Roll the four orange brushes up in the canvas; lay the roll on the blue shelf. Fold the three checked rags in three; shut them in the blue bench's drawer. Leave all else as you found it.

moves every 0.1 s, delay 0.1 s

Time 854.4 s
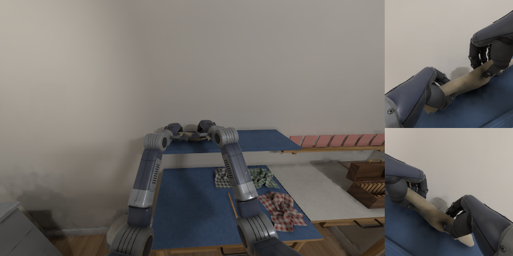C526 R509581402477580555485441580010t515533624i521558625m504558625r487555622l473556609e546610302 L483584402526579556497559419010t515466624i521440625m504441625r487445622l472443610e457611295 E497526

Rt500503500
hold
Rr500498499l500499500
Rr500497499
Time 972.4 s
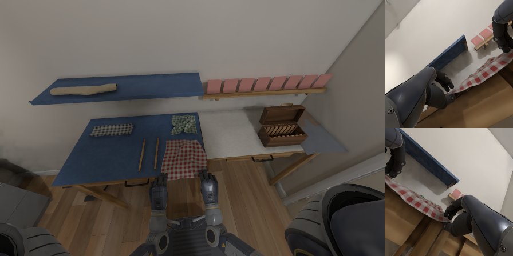C549 R511658314491545589493411544006t515537625i524559625m506557626r490540566l478539559e572621216 L464658310493541591500591459007t515464624i523441625m506443626r490460566l478460559e424620203 E494549

R500498499502500500500t500505500i500495500m500494500 L500499499499500500500t500496500i500504500m500506499
R500498499t500506500i500494500m500493499 Lt500496500i500504500m500505500
R500499500501500500500t500507500i500494500m500492499 Lt500495500i500505500m500505500
Ri500493498m500495498 Lt500494500i500505500m500506500
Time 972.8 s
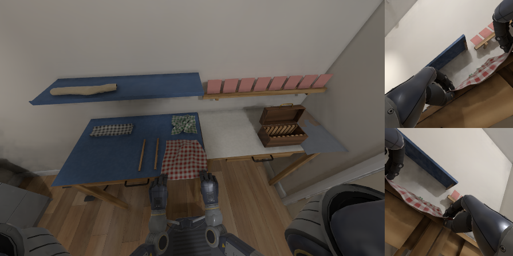C549 R511657314491543590493410542000t515540625i524554626m507554627r490540566l478539559e572621217 L464657310493542590501591458000t515461625i523445625m507448626r490460566l478460559e424620202 E494549

Rt500509497i499495498m499493497 Lt500493499i500506499m500502499
Rt501517494i497491497m498489495r500500498l501500498 Lt500496498m499504498
Rt501523492i496489496m498486493r500500497 L500501501t500489496i499505498m499508496r500500499
Rl501500497 Lt501484494i497507497m499511495r500500497l501500498
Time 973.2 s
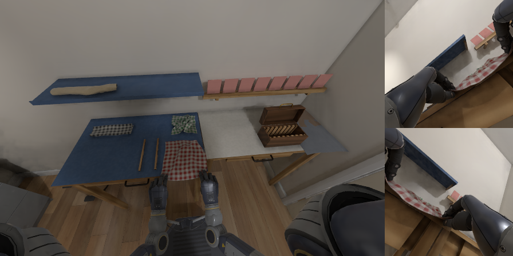C549 R511657314491542590492409541000t515540626i525551626m507553627r490540565l479539559e572622217 L464657309493542591501591458000t515460626i525448626m507448627r490460566l478460559e424620202 E494549

Rr500500497 Lt502479492i497509496m498512494
Rt501523492i496490496r500500497l500500498 Lr500500497l501500497
Rl500500498 Lt502481493r500500497
Rr500500497l500500498 Lr500500497l500500498
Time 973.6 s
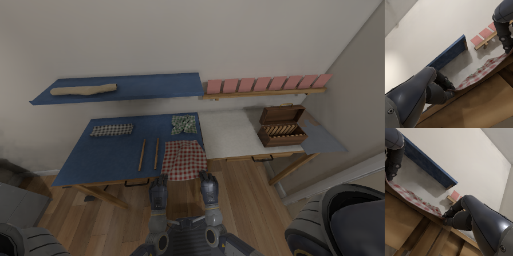C549 R511657314491542590493409541000t516541626i525550626m509552628r491540561l479540555e572622217 L464657310493542591500591458000t515459625i524449626m504450626r490460563l479460556e424620202 E494549

Rl500501498 Lr500500497l500500498
Rr499501497l500501498 Li497509497r500500497l500500498
R500500500l500501498 Ll500499498
R500499500 L499500500r500499498l500499498
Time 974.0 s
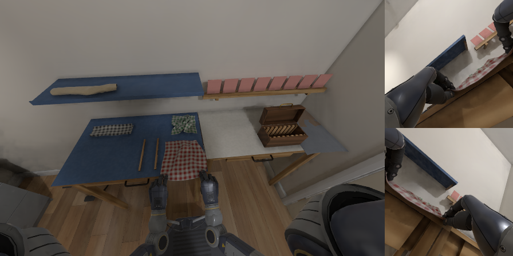C549 R511657314491542590493409541000t516541626i525550626m509552628r490540558l479540553e572622217 L464657310493542591500591458000t515458625i524449626m504450626r490460559l479460554e424620202 E494549

R500497499r500501499l500501499 L499498499l500499498
R501493498499500500500l500501499e501496493 L499494498499500500500r500499498e501496493
R502489497r500502499e502494491 L499489498r499499499l500499499
R502485497e504493491 L499485497499500500500r499499499l500499499
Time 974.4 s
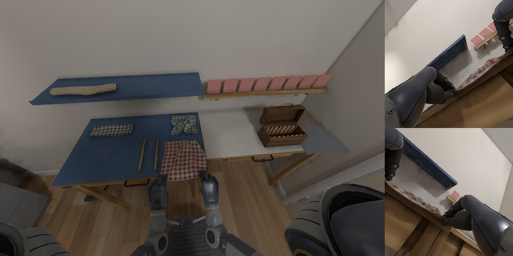C549 R511655313491543590492410542000t516541626i525550626m509552628r490542557l478542551e573620214 L464655309493543590500590457000t515458625i524449626m504451626r490459557l478459552e424618199 E494549

R502483497499500500500 L499482497r499499499
R502480498 L499480498r500498499
R501478500 L499479499
R501478501 L499478500
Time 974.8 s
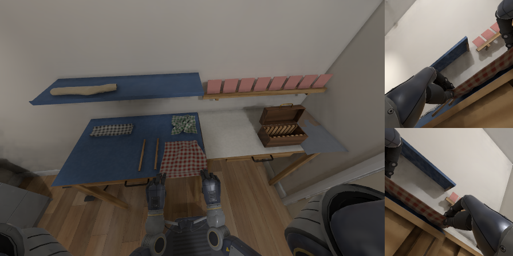C549 R512647312491544589492410543000t516541626i525550626m509552628r490543556l478542551e575617211 L463647308493544590500590456000t515458625i524449626m504451626r490457556l478458551e422615196 E494549

R501478501 L500477501
R500477501501500500500e501494493 L500477501
R500477502e500495493 L499477502501500500500e502495492
R500477503501500500500e500496494 L499477502
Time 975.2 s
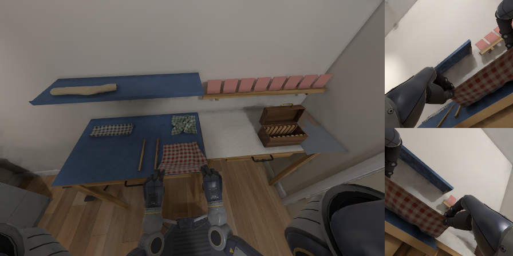C549 R512637313491544590492410543000t516541626i525550626m509552628r490543556l478542551e576615208 L463637308493543590500590456000t515458625i524449626m504451626r490457556l478458551e422613193 E494549

R501478503e500496495 L500478502501500500500
R501478502501500501500e500497496 L500478503
R500478503502500501500e500498497 L499478503501500500500
R500478504502500500500e499499498 L499478503502500500500
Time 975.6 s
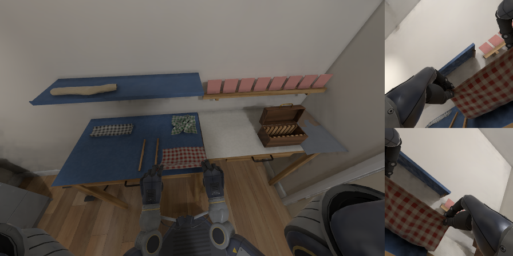C549 R512627314491542590493409542000t516541626i525550626m509552628r490543556l478542551e575613206 L463627310493542590500590457000t515458625i524449626m504451626r490457556l478458551e423611190 E494549

R500478504502500500500e498499498 L499479504502500500500
R500478504e497500498 L499479505502500500500
R499479505502500500500e497501499 L499478505502500500500
R500479505502500500500e496501500 L499478505502500500500
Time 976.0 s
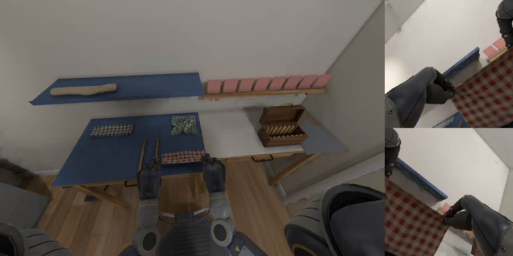C549 R512618316491541591493409540000t516541626i525550626m509552628r490543556l478542551e575613205 L463618311493540591500591460000t515458625i524449626m504451626r490457556l478458551e424611190 E494549

R500478505502500500500e496501500 L499479505502500501500
R500479505502500500500e495502500 L500479505502500501500
R500479505502500500500e494503500 L500478505502500500500
R500478505502500501500e493503500 L499478505502500500500
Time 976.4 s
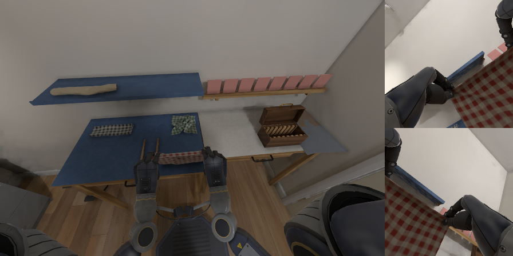C549 R511608318491538592493407537000t516541626i525550626m509552627r490543556l478542551e572614205 L463608314492538592500593462000t515458625i524449626m504451626r490457556l478458551e427612190 E494549

R500479504502499501500e493503500 L499479504502500500500
R500481504502500500500e493503500 L500481503502500500500
R500483503 L500483503
R500486503501500500500 L499486503501500500500
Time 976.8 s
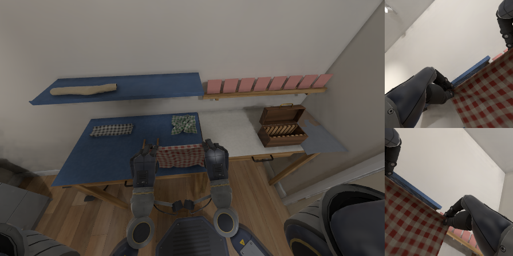C549 R511598320491535593493406535000t516541626i525550626m509552627r490543556l478542551e568615205 L463599316492535593500594465000t515458625i524449626m504451626r490457556l478458551e430613190 E494549

R500490502 L499490502
R500493501501500500500 L500493501501500500500
R500497500 L500496501
R500499500
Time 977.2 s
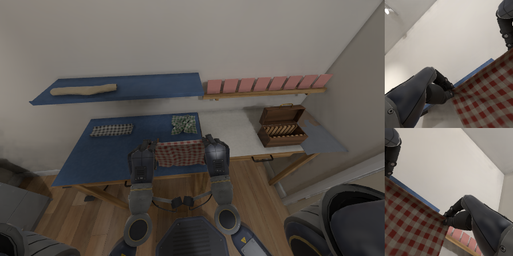C549 R511595321491534593493406534000t516541626i525550626m509552627r490543556l478542551e567616205 L463595317492535594500594465000t515458625i524449626m504451626r490457556l478458551e432614191 E494549

hold
hold
hold
hold
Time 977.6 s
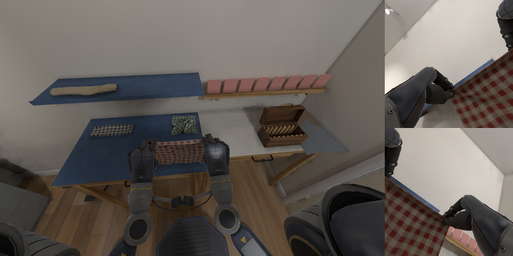C549 R511594321491534594493406534000t516541626i525550626m509552627r490543556l478542551e567616205 L463594317492534594500594466000t515458625i524449626m504451626r490457556l478458551e432614191 E494549

hold
hold
hold
hold
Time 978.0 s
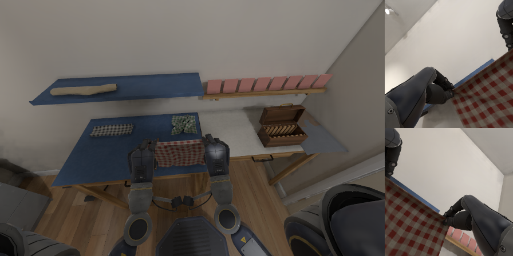C549 R511594321491534594493406534000t516541626i525550626m509552627r490543556l478542551e567616205 L463594317492534594500594466000t515458625i524449626m504451626r490457556l478458551e432614191 E494549

hold
hold
hold
hold
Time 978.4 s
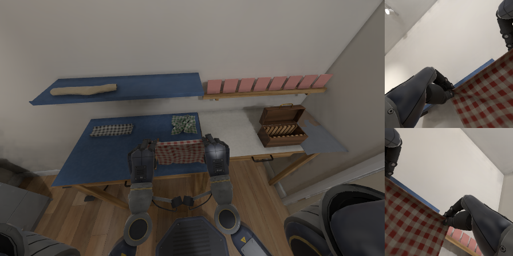C549 R511594321491534594493406534000t516541626i525550626m509552627r490543556l478542551e567616205 L463594317492534594500594466000t515458625i524449626m504451626r490457556l478458551e432614191 E494549

hold
hold
hold
hold
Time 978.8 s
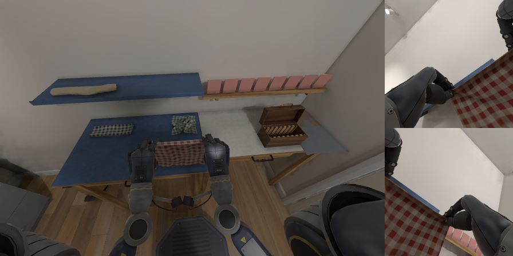C549 R511594321491534594493406534000t516541626i525550626m509552627r490543556l478542551e567616205 L463594317492534594500594466000t515458625i524449626m504451626r490457556l478458551e432614191 E494549

hold
hold
hold
hold
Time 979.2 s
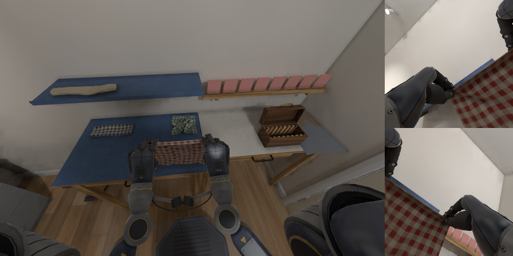C549 R511594321491534594493406534000t516541626i525550626m509552627r490543556l478542551e567616205 L463594317492534594500594466000t515458625i524449626m504451626r490457556l478458551e432614191 E494549

hold
hold
hold
hold
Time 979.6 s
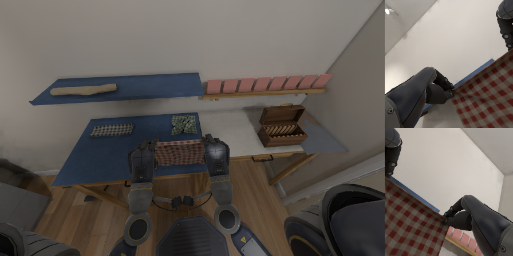C549 R511594321491534594493406534000t516541626i525550626m509552627r490543556l478542551e567616205 L463594317492534594500594466000t515458625i524449626m504451626r490457556l478458551e432614191 E494549

hold
hold
hold
hold
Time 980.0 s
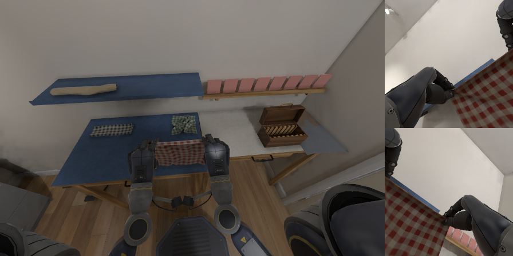C549 R511594321491534594493406534000t516541626i525550626m509552627r490543556l478542551e567616205 L463594317492534594500594466000t515458625i524449626m504451626r490457556l478458551e432614191 E494549

hold
hold
hold
hold
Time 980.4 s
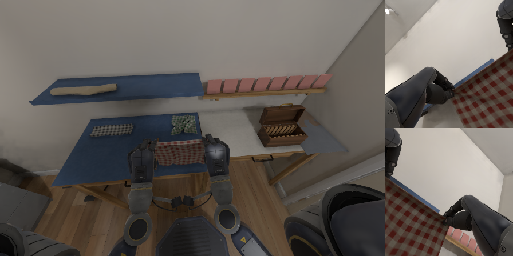C549 R511594321491534594493406534000t516541626i525550626m509552627r490543556l478542551e567616205 L463594317492534594500594466000t515458625i524449626m504451626r490457556l478458551e432614191 E494549

hold
B500505500
B500514500
B500523500
B500532500
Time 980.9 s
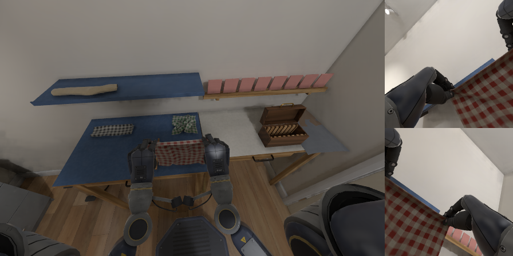C549 R511595321490534594494406534000t516541626i525550626m509552627r490543556l478542551e564616205 L462594317492534594500594466000t515458625i524449626m504451626r490457556l478458551e429614191 E494549

B500540500
B500546500
B501552499
B501557499
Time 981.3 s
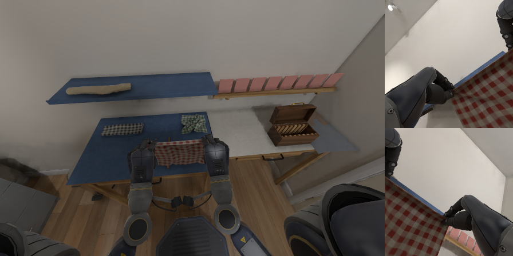C549 R511594321491534594493406534000t516541626i525550626m509552627r490543556l478542551e563616205 L462594317492534594500594466000t515458625i524449626m504451626r490457556l478458551e428614191 E494549

B500561500
B500564500
R499499499 B500566500
B500567500
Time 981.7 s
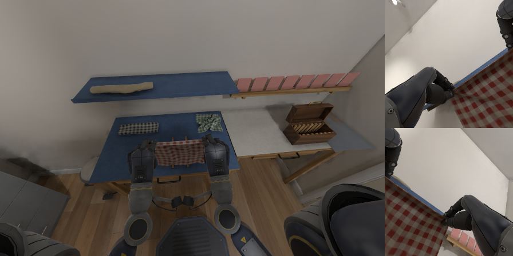C549 R511594321491534594493406534000t516541626i525550626m509552627r490543556l478542551e563616205 L463594317492534594500594466000t515458625i524449626m504451626r490457556l478458551e428614191 E494549

B500566500
B501564499
B501562499
L501500500 B500558500
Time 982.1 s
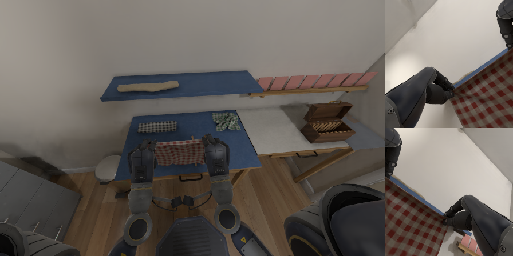C549 R511594321491534594493406534000t516541626i525550626m509552627r490543556l478542551e564616205 L463594317492534594500594466000t515458625i524449626m504451626r490457556l478458551e429614191 E494549

B500553500
B500547500
B500540500
B500532500
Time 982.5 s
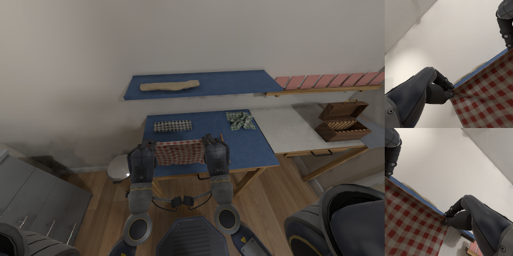C549 R511594321491534594493406534000t516541626i525550626m509552627r490543556l478542551e566616205 L463595317492534594500594466000t515458625i524449626m504451626r490457556l478458551e431614191 E494549

B500524500
B500515500
B500507500
hold
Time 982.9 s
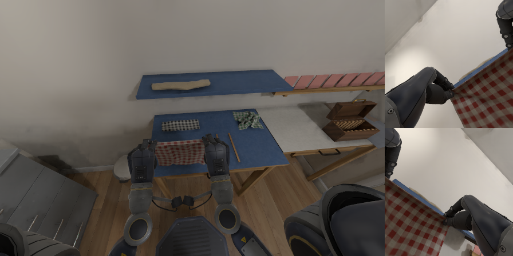C549 R512594321491534594493406534000t516541626i525550626m509552627r490543556l478542551e568616205 L463595317493534594500594466000t515458625i524449626m504451626r490457556l478458551e433614191 E494549

hold
hold
hold
hold
